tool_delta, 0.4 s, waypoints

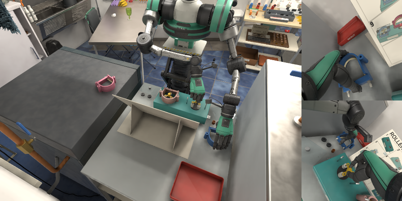R 252 715 663, -1 100 0, 8 0 -100, 4, tips 15 32 125, 16 59 126, 6 44 67, -10 41 59, -22 40 54. L 330 798 464, 0 100 -1, 32 1 95, 96, tips 14 13 122, 21 -110 121, 4 -103 126, -12 -102 121, -28 -102 103. Base. Camera 834, -2 73 68, 100 2 0

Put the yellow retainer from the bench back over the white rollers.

R501500505500500501496t501506499i501495499m500500500r500500500l501500500 L500500500500500500494t499490502i499507502m501509501r500500500l500500500 B500500500
